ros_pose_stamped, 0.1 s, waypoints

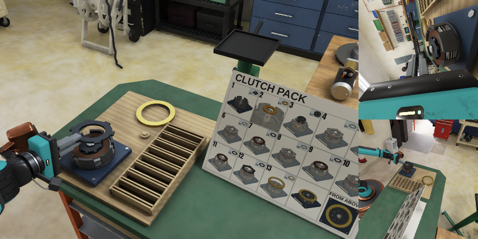R 580 298 1030, 98 0 -20, -20 -2 -98, 6. Base. Camera 239 -284 1629, 62 44 -65, 57 -82 -1
pose: {position: {x: 0.5797, y: 0.2980, z: 1.0297}, orientation: {x: -0.555, y: 0.541, z: -0.451, w: 0.443}}
gripper: {position: 0.0058}
base: {forward: 0.0000, left: 0.0000, turn_left: 0.000}

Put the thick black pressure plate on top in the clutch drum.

pose: {position: {x: 0.5702, y: 0.3012, z: 0.9997}, orientation: {x: -0.540, y: 0.528, z: -0.460, w: 0.467}}
gripper: {position: 0.0000}
